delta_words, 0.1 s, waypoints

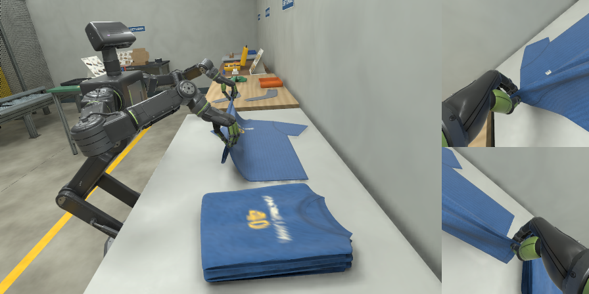R -3 352 810, 10 99 -1, 99 -10 -5, 0, tips 15 44 122, 17 60 126, 4 58 126, -12 51 121, -28 53 109. L 27 353 1426, 9 100 -1, -99 9 4, 0, tips 17 -45 121, 20 -60 126, 4 -57 124, -13 -53 122, -28 -55 109. Base. Camera 503, -3 41 91, 100 8 0

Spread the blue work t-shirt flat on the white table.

R right 41 up 37 near 3 tipaway 0t504525487i503479492m500490496r500500500l500501500 L right 42 up 36 near 2 tipleft 1 open 1t502477488i500520492m501507497r500499499l500500500 B500500500
